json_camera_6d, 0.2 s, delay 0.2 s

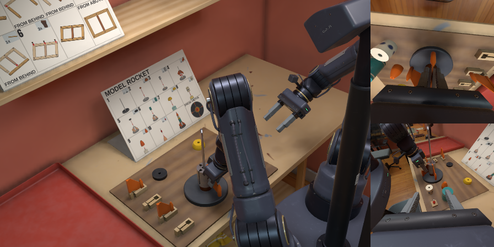R 305 -3 1558, -72 69 7, -43 -52 74, 66. L 97 195 1519, -18 60 78, -72 46 -52, 17. Base. Camera 1167, -8 -79 -61
{"right": {"position": [0.305, -0.003, 1.558], "rotation": [-0.548, -0.497, -0.673, -0.431, -0.522, 0.736], "gripper": 0.066}, "left": {"position": [0.097, 0.195, 1.519], "rotation": [0.671, 0.654, -0.349, -0.720, 0.464, -0.516], "gripper": 0.017}, "base": [0.000, 0.000, 0.000]}

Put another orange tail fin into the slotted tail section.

{"right": {"position": [0.305, -0.003, 1.558], "rotation": [-0.548, -0.496, -0.673, -0.431, -0.522, 0.736], "gripper": 0.066}, "left": {"position": [0.095, 0.161, 1.461], "rotation": [0.711, 0.627, -0.317, -0.677, 0.488, -0.552], "gripper": 0.017}, "base": [0.000, 0.000, 0.000]}
